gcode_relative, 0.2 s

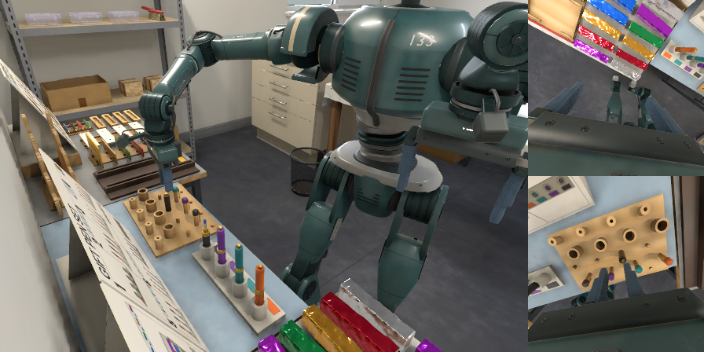R 380 -425 885, 0 0 -100, -37 -93 0, 28. L 371 200 1101, 0 0 -100, 0 -100 0, 110. Base. Camera 837 224 1355, -70 -51 -51, -60 80 2

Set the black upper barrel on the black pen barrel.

T1 G91 G1 X-2.7 Y-10.3 Z-11.5 A0.1 B-0.1 C2.9 S27.8
